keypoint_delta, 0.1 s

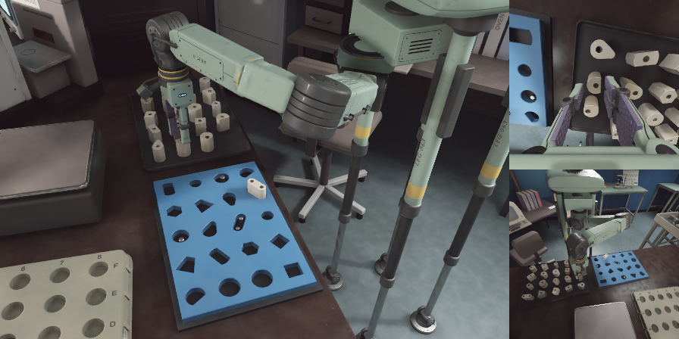R -176 587 854, 0 100 0, -46 0 89, 35. Base. Camera 659, 0 64 77, 100 0 0

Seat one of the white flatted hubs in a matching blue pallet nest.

R500506500500500500500500500 B500500500
